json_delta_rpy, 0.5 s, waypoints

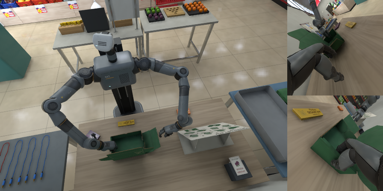R 522 -177 829, 17 -2 -99, 1 100 -2, 3, tips 17 37 123, 24 57 123, 6 56 124, -14 43 57. L 537 266 856, 19 -22 -96, 10 97 -21, 74, tips 17 -4 124, 28 -94 125, 6 -94 125, -13 -41 66. Base. Camera 846 36 1975, -54 12 -83, 26 96 -4

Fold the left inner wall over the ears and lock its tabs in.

{"right": {"position": {"x": 0.8, "y": -1.9, "z": -10.9}, "rotation": {"roll": -0.2, "pitch": 0.3, "yaw": 0.0}, "grip": 0.00, "thumb": {"thumb_x": 3.8, "thumb_y": 30.1, "thumb_z": -14.2}, "index": {"index_x": -0.8, "index_y": -13.1, "index_z": -5.6}, "middle": {"middle_x": 0.0, "middle_y": -14.3, "middle_z": -7.1}, "ring": {"ring_x": -0.1, "ring_y": 0.0, "ring_z": 0.1}}, "left": {"position": {"x": -0.5, "y": -84.9, "z": 44.0}, "rotation": {"roll": -13.2, "pitch": 0.3, "yaw": -2.8}, "grip": 0.84, "thumb": {"thumb_x": 0.0, "thumb_y": 5.8, "thumb_z": -0.7}, "index": {"index_x": 0.2, "index_y": -0.5, "index_z": -0.9}, "middle": {"middle_x": 0.0, "middle_y": -1.2, "middle_z": 0.0}, "ring": {"ring_x": 0.0, "ring_y": -0.2, "ring_z": 0.8}}}
